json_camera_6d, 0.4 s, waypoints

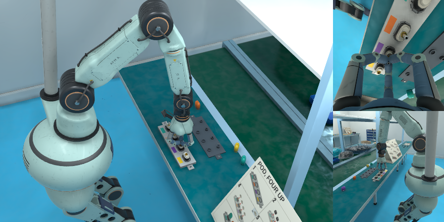R 57 133 1765, -2 73 69, 94 -23 27, 3, tips 0 -9 132, 8 4 132, -9 5 132. Base. Camera 1348, 1 -73 -69
{"arm": {"position": [0.057, 0.133, 1.765], "rotation": [-0.353, -0.646, 0.677, 0.936, -0.232, 0.267], "gripper": 0.003, "thumb": [0.000, -0.009, 0.132], "index": [0.008, 0.004, 0.132], "middle": [-0.009, 0.005, 0.132]}, "base": [0.000, 0.000, 0.000]}

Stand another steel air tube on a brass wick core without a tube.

{"arm": {"position": [0.057, 0.133, 1.766], "rotation": [-0.353, -0.648, 0.675, 0.935, -0.234, 0.265], "gripper": 0.014, "thumb": [0.000, -0.016, 0.132], "index": [0.014, 0.008, 0.133], "middle": [-0.014, 0.008, 0.132]}, "base": [0.000, 0.000, 0.000]}
